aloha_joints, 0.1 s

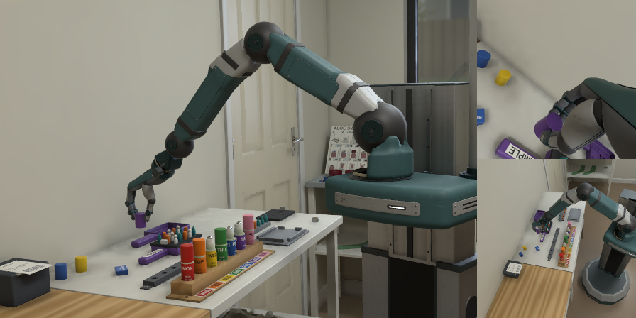R joints 73 48 92 -1 0, 271 -632 128, 2 -8 -100, 29 -95 8, 22, tips 16 28 124, 21 67 125, 4 65 124. Torso joints 736. Base. Camera 1228 824 487, -67 -73 -12, -74 68 -4
[1.272, 0.830, 1.599, -0.014, 0.000, 0.23, 0.016, 0.028, 0.124, 0.021, 0.067, 0.125, 0.004, 0.065, 0.124, 0.736, 0.000, 0.000, 0.000]

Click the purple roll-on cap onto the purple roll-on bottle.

[1.311, 0.710, 1.814, -0.101, 0.002, 0.08, 0.017, 0.039, 0.122, 0.020, 0.058, 0.123, 0.004, 0.063, 0.124, 0.736, 0.000, 0.000, 0.000]
